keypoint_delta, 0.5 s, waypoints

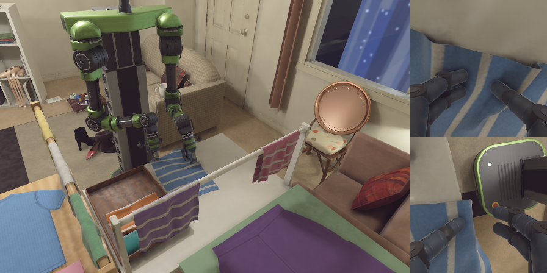R -251 981 1119, -12 98 16, -52 -20 83, 34, tips 0 -26 146, 12 25 147, -12 25 147. L -43 987 1104, 0 100 0, 61 0 -79, 28, tips 0 23 145, 12 -22 146, -12 -22 146. Base. Camera 1004, 3 59 80, 100 -5 0

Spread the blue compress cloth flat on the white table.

R476505532504498494509505487t500500500i500500500m500500500 L500501500503500497498500504t500500500i500500500m500501501 B500500500
